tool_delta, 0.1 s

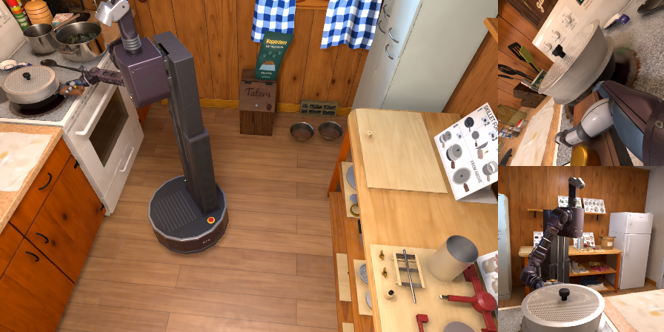R -990 1148 1450, -40 11 -91, -87 26 41, 64, tips 23 -2 104, 12 76 90, 2 72 94, -10 42 100, -20 37 83. Base. Camera 1352, 0 77 64, 100 0 0

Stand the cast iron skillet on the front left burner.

R506499500501506492485t484499499i508491499m502498500r500500500l497496499 B500500500
